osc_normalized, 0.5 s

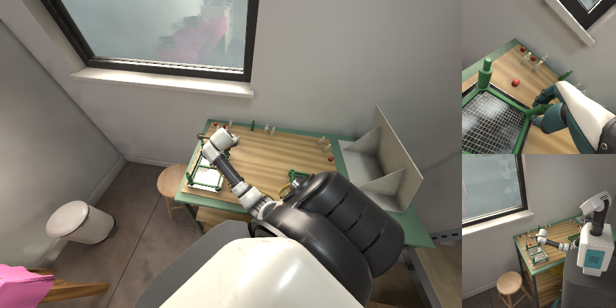R 460 -370 78, 0 -1 -100, 59 -81 1, 13, tips 15 32 124, 24 60 125, 6 59 126, -10 43 56, -22 42 51. Base. Head -40 52. Camera 53 -52 705, 47 -40 -79, -64 -77 0

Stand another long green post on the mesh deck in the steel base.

[-0.063, -0.073, 0.150, 0.015, -0.024, -0.028, 0.37, 0.000, -0.067, 0.002, 0.001, 0.083, 0.002, 0.000, 0.094, 0.002, 0.001, -0.014, 0.026, -0.003, -0.010, 0.023, 0.000, 0.000, 0.000, 0.000, 0.000]
